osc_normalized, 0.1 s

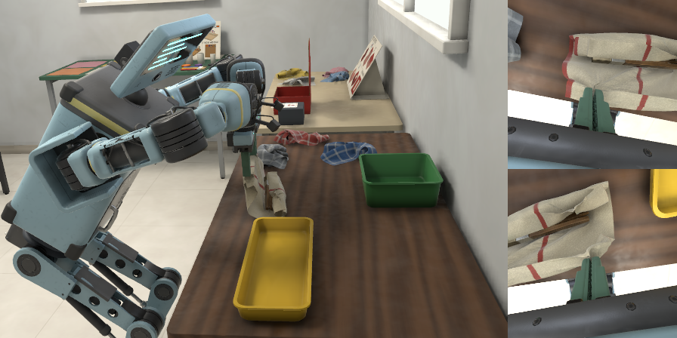R 467 -81 123, 0 1 -100, 5 -100 -1, 2. L 464 95 122, 0 1 -100, -1 -100 -1, 3. Base. Camera 674 -1431 645, -13 93 -35, 99 11 -6

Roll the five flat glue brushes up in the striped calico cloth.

[0.046, -0.002, 0.020, 0.000, 0.000, 0.000, 0.95, 0.048, 0.002, 0.019, 0.000, 0.000, 0.000, 0.94, 0.000, 0.000, 0.000]
